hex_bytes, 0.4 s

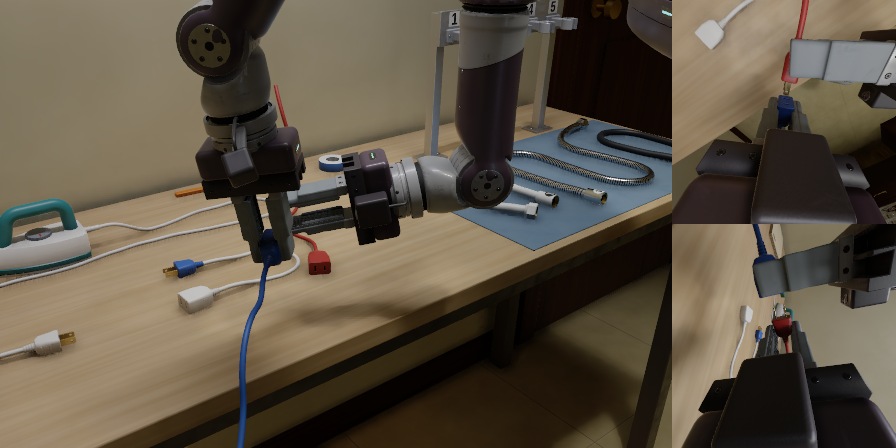R -57 311 683, -98 19 -5, -19 -98 -4, 23. L -69 318 615, 16 99 7, 98 -15 -11, 20. Camera 1224, 0 43 90, 100 1 0

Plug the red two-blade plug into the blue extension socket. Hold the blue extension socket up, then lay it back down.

80E8017FD7AE8057DBFFF8108027FE7E87EB817FFF
